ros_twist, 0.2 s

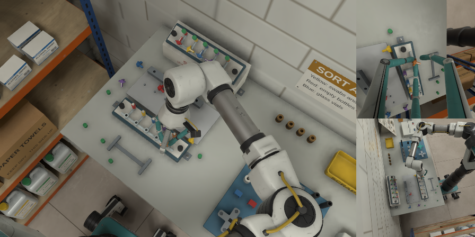R 429 -60 75, -24 3 -97, -67 72 19, 17, tips 0 -11 200, 18 10 199, -12 7 200. Base. Camera 191 -249 1006, 32 20 -92, 54 -84 0

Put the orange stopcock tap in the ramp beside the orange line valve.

twist: {linear: {x: -0.005, y: -0.004, z: -0.020}, angular: {x: 0.12, y: -0.14, z: 0.00}}
gripper: {position: 0.003}
thumb: {thumb_x: 0.000, thumb_y: 0.000, thumb_z: 0.000}
index: {index_x: 0.000, index_y: 0.000, index_z: 0.000}
middle: {middle_x: 0.000, middle_y: 0.000, middle_z: 0.000}
cmd_vel: {linear: {x: 0.000, y: 0.000}, angular: {z: 0.00}}
